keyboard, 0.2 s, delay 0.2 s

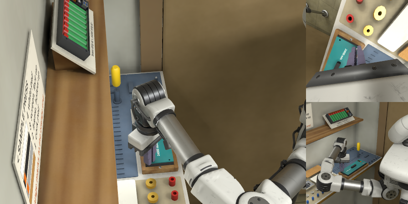R -11 978 831, 0 100 0, -64 0 -77, 5. Camera 1021, 0 68 73, 100 0 0

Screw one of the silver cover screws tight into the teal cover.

> r1 z15
